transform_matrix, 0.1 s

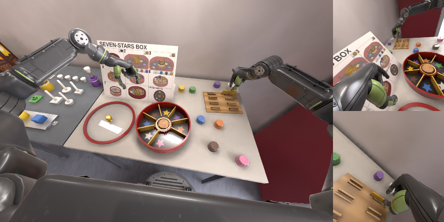R 635 -316 68, 0 0 -100, 100 6 0, 8, tips 15 31 124, 15 63 126, 6 43 74, -10 40 66, -22 39 60. L 495 224 159, -26 -23 -94, -63 78 -1, 33, tips 15 -14 124, 15 -80 125, 6 -43 74, -10 -40 66, -22 -39 60. Base. Camera 97 8 505, 59 7 -80, 11 -99 0
right matrix: -0.061 0.998 0.002 0.635 0.998 0.061 -0.004 -0.316 -0.004 0.002 -1.000 0.068; gripper: 0.008; thumb: 0.015 0.031 0.124; index: 0.015 0.063 0.126; middle: 0.006 0.043 0.074; ring: -0.010 0.040 0.066; little: -0.022 0.039 0.060
left matrix: -0.732 -0.629 -0.262 0.495 -0.587 0.778 -0.225 0.224 0.346 -0.011 -0.938 0.159; gripper: 0.033; thumb: 0.015 -0.014 0.124; index: 0.015 -0.080 0.125; middle: 0.006 -0.043 0.074; ring: -0.010 -0.040 0.066; little: -0.022 -0.039 0.060
base: 0.000 0.000 0.000

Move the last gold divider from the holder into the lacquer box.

right matrix: -0.060 0.998 0.002 0.634 0.998 0.060 -0.003 -0.317 -0.003 0.001 -1.000 0.065; middle: 0.006 0.044 0.074; ring: -0.010 0.040 0.065; little: -0.021 0.039 0.059
left matrix: -0.732 -0.628 -0.262 0.495 -0.587 0.778 -0.225 0.224 0.346 -0.011 -0.938 0.159; thumb: 0.015 -0.013 0.124; middle: 0.006 -0.043 0.073; ring: -0.010 -0.040 0.065
